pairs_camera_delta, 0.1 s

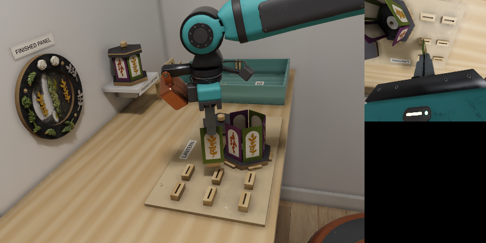R 67 16 721, 11 88 46, 0 46 -89, 2. Camera 512, -11 -88 -46

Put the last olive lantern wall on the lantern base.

position x=+6 y=-12 z=+23 rotation rx=+3.3 ry=+22.0 rz=+11.3 grip=-2
